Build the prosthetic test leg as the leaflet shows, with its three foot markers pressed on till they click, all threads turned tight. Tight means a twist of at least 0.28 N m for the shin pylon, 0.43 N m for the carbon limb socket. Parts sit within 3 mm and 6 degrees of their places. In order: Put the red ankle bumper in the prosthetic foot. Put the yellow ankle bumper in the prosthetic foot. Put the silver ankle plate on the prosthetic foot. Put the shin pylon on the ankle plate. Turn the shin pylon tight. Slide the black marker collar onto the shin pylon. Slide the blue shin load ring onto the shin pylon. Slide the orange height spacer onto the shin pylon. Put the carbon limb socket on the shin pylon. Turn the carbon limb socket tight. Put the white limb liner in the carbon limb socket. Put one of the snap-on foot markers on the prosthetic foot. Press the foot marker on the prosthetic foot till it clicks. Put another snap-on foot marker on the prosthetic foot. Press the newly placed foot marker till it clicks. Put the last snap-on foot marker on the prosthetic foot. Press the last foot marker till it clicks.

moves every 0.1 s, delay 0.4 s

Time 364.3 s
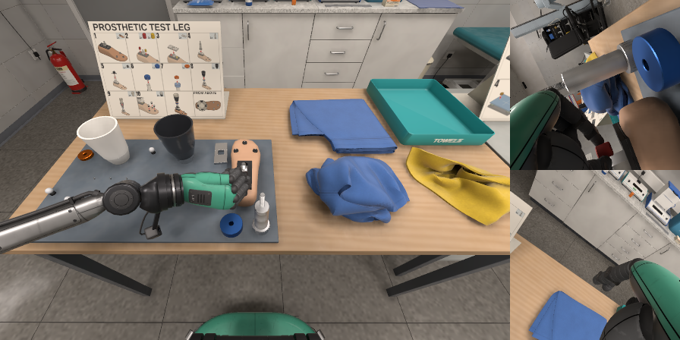C551 R526496362500600500499500600096t515491624i523603625m506603626r490540566l478539560e573495284 L492594319548534581414499551005t516469625i516442626m507456567r490458560l478459554e381564246 E500542

L500504499
L500504499499500499500
L500504499e500500500
L500504499
L500504500
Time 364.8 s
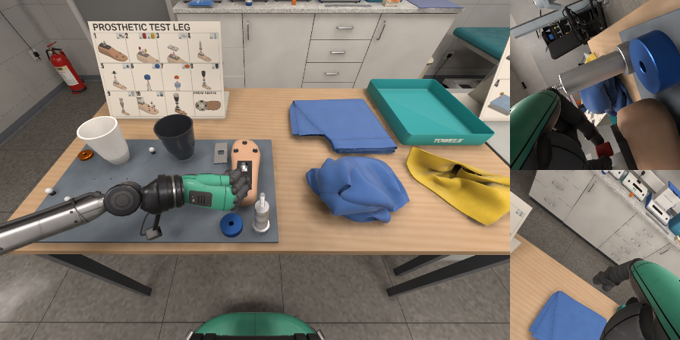C551 R526496362500600500499500600096t515491624i523603625m506603626r490540566l478539560e573495284 L492595318548534581414499551005t516469625i516442626m507456567r490458560l478459554e381564246 E500542

L500504499
L500503500
hold
hold
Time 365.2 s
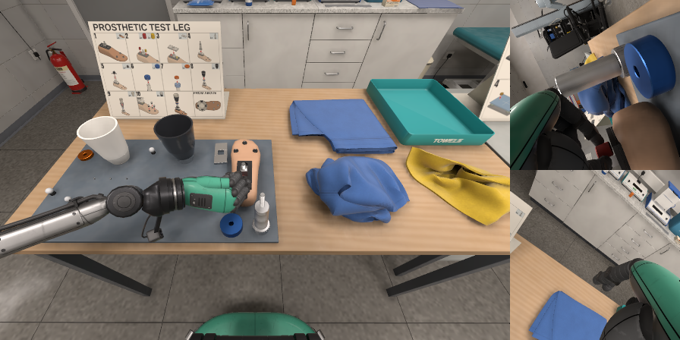C551 R526496362500600500499500600096t515491624i523603625m506603626r490540566l478539560e573495284 L492597318548534581414500551005t516469625i516442626m507456567r490458560l478459554e381564245 E500542

hold
Lt501497499i500502499
Lt499500500i500501500
Lt500501500i500499500
Lt500502500i500499500
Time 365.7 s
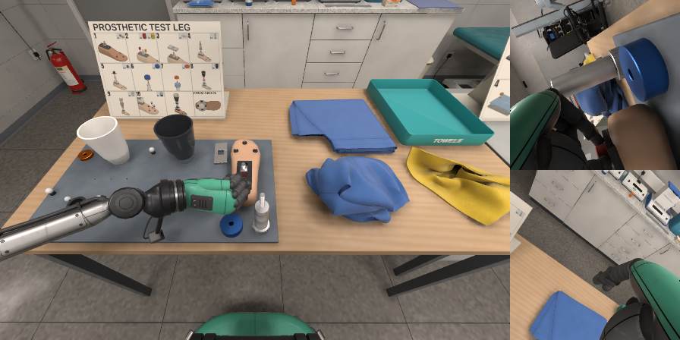C551 R526496362500600500499500600096t515491624i523603625m506603626r490540566l478539560e573495284 L492598318548534581414500551005t516469625i516442626m507456567r490458560l478459554e381565245 E500542

Lt500502500i500498500
Lt500503500i500497500
Lt500505500i499492500m500500502r500500502l500500502
Lt500502500i499494500m500502504r500502503l501502503
